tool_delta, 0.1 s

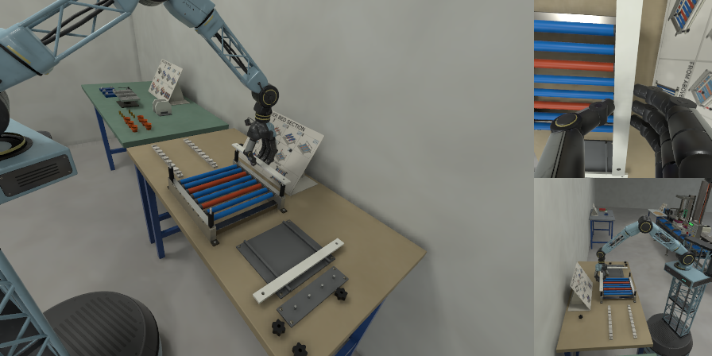R 19 522 965, 0 100 0, 78 0 63, 24, tips 0 -25 175, 30 23 178, 0 23 178, -30 23 178. Base. Camera 1519, 6 53 84, 99 -10 0

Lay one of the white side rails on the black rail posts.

R500499507500500500485t500517494i500491497m500490497r500490497 B500500500
